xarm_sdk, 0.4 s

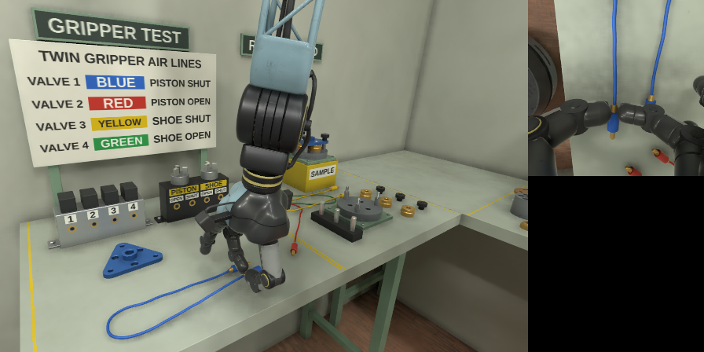R 618 -88 32, 15 -8 -99, 86 -49 17, 5, tips 0 -17 158, 30 94 176, 0 11 160, -30 94 176. Camera 417 326 369, 37 -87 -33, -91 -41 5
arm.set_servo_cartesian([618.3, -88.2, 32.3, 170.4, -0.4, 60.2])
arm.set_gripper_position(29)
arm.move_thumb(0.0, -17.2, 158.2)
arm.move_index(30.3, 93.9, 175.9)
arm.move_middle(0.0, 11.4, 160.4)
arm.move_ring(-30.3, 93.9, 175.9)

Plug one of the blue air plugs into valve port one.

arm.set_servo_cartesian([665.6, -72.4, 58.5, 170.0, -0.1, 75.8])
arm.set_gripper_position(3)
arm.move_thumb(0.0, -10.2, 154.2)
arm.move_index(30.3, 94.0, 175.8)
arm.move_middle(0.0, -0.6, 153.8)
arm.move_ring(-30.3, 94.0, 175.8)
